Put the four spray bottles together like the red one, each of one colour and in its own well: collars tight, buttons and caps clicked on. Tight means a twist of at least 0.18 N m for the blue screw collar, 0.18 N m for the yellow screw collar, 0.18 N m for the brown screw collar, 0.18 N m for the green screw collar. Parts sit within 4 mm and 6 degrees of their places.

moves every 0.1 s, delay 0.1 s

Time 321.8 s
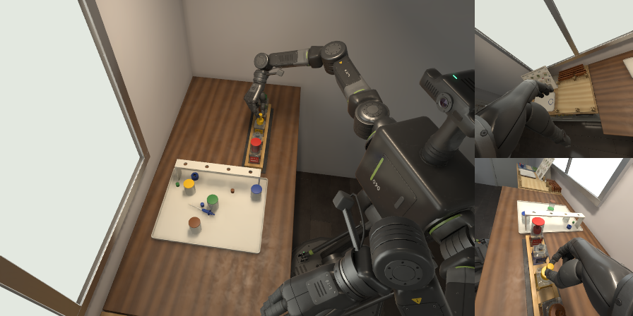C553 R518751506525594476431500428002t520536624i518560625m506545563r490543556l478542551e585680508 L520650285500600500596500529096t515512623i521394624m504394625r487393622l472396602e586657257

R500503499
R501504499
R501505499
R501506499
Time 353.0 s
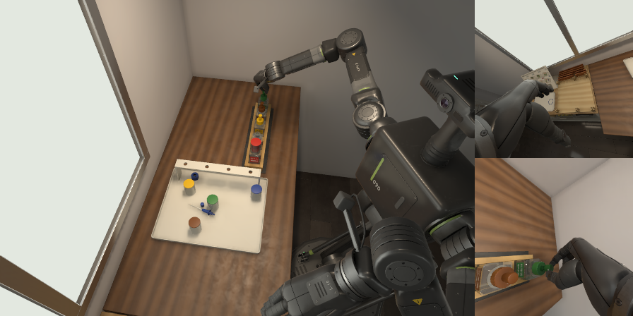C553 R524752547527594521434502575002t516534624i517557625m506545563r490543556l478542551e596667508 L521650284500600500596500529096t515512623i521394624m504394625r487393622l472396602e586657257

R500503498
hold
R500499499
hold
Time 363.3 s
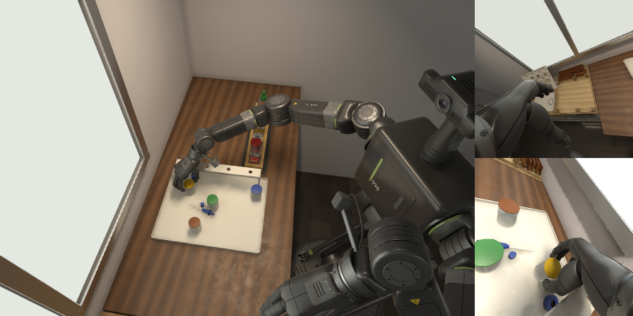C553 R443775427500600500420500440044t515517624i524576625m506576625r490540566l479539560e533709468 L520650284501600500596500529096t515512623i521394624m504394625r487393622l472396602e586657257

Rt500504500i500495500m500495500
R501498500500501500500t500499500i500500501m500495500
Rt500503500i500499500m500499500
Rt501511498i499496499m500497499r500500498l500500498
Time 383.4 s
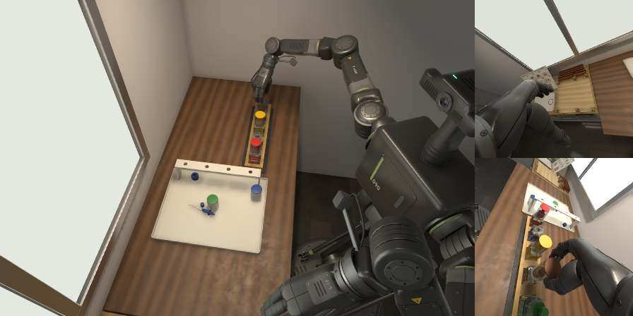C553 R521744526500600500444500417037t515519624i524572625m506572625r490542556l478542551e594674509 L520650285500600500596500529096t515512623i521394624m504394625r487393622l472396602e586657257

hold
R500499498t500519496m499491498r500501500
R499499497
hold
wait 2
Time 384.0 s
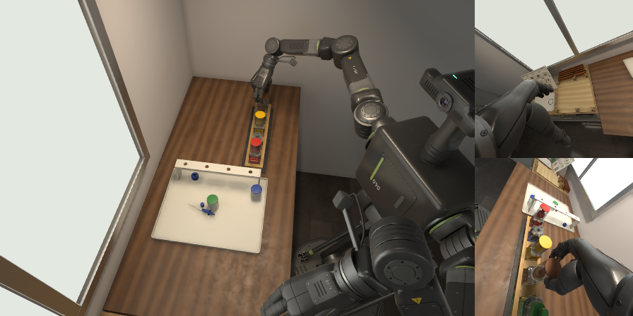C553 R521744526500600500444500417037t514520624i524572625m506572626r490543556l478542551e594674509 L520650285500600500596500529096t515512623i521394624m504394625r487393622l472396602e586657257

R500499499t503528492i498487497m500486495
R500501498t503531491i498485496m500484494
R500503498t504532490i498484496m500483494
R499504498
R499505499
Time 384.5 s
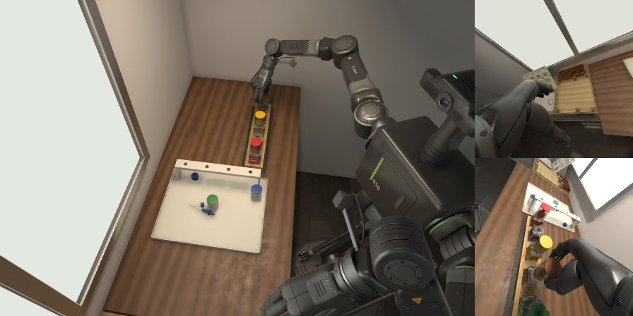C553 R521745525500600500444500417036t514520624i524572625m506572626r490543556l478542551e593675509 L520650285500600500596500529096t515512623i521394624m504394625r487393622l472396602e586657257

R500505499
R501504499
R500504499
R500505499
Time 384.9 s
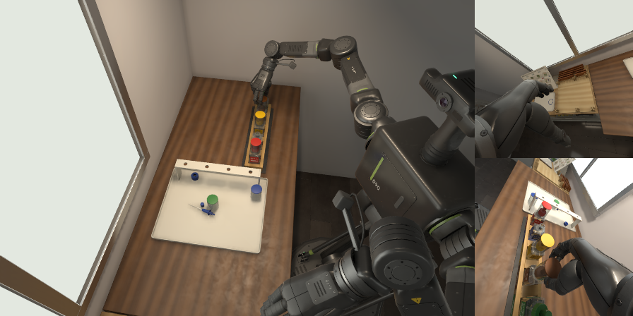C553 R521748526500600500444500417036t514520624i524572625m506572626r490543556l478542551e592675509 L520650285500600500596500529096t515512623i521394624m504394625r487393622l472396602e586657257

R500505498
R500505499
R500504499
R500504499
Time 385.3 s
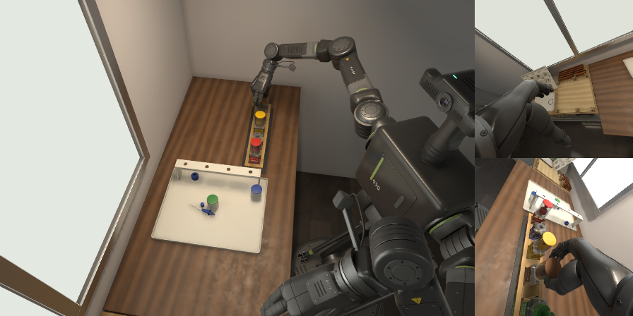C553 R521750526500600500445500417036t514520624i524572625m506572626r490543556l478542551e592676509 L520650285500600500596500529096t515512623i521394624m504394625r487393622l472396602e586657257

R500505499
R500505499
R501506499
R501508500
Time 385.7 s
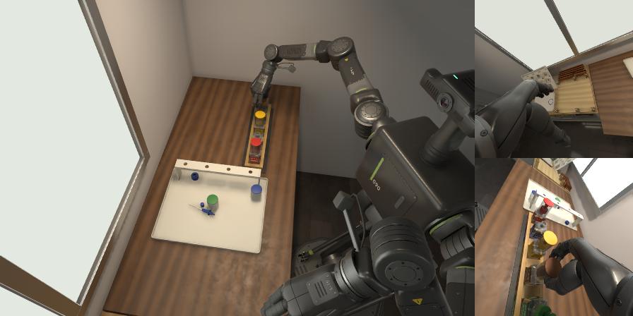C553 R521751525500600500444500417036t514521624i524572625m506572626r490543556l478542551e591676509 L521650284500600500596500529096t515512623i521394624m504394625r487393622l472396602e586657257

R501510500
R501511500
R501512501
R501511500
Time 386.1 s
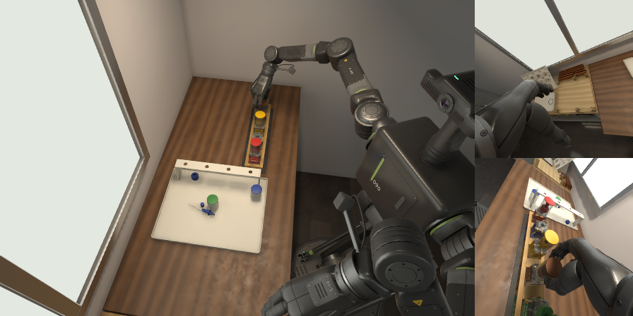C553 R521753525500600500444500417036t514520624i524571625m506571625r490543556l478542551e590677509 L521650284500600500596500529096t515512623i521394624m504394625r487393622l472396602e586657257

R500512499
R500514499
R500515499
R498501501500500500500
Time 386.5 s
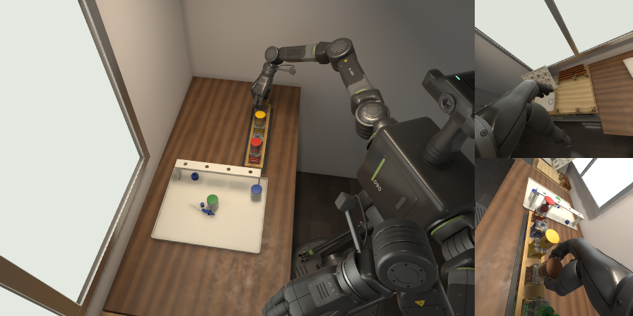C553 R521754525499600500444499417036t514519624i524570624m506570624r490543556l478542551e590677509 L521650284500600500596500529096t515512623i521394624m504394625r487393622l472396602e586657257

R499500500500500499500
hold
hold
hold
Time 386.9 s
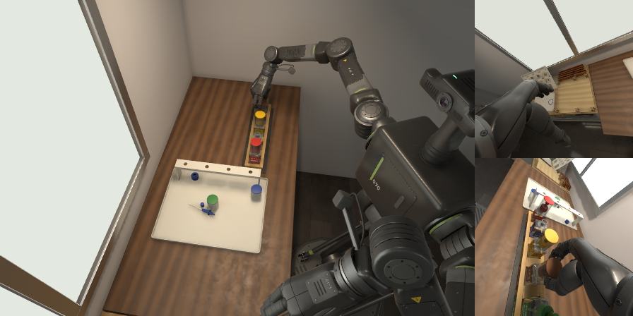C553 R521754526499600499444499417036t514519624i525570625m506570625r490543556l478542551e590677509 L521650285500600500596500529096t515512623i521394624m504394625r487393622l472396602e586657257

hold
hold
R499499499500500500500
hold
R500500499
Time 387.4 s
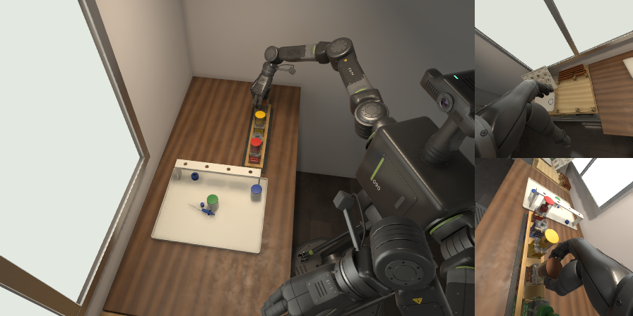C553 R521753525499600499444499417036t514519624i525570625m506570625r490543556l478542551e591677509 L521650285500600500596500529096t515512623i521394624m504394625r487393622l472396602e586657257

hold
hold
R500499499
hold
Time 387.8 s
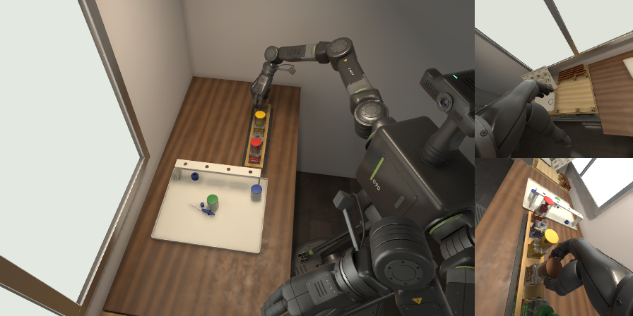C553 R521753526499600499444499417036t514519624i525570625m506570625r490543556l478542551e591677509 L520650285500600500596500529096t515512623i521394624m504394625r487393622l472396602e586657257

hold
R500499499
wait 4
R501501499501499499500t502528493i498487497m500486495
R501502499501498499500t501512498i499495499m500494498
Rt500499500i500501500m500501500
R500502499500500499500
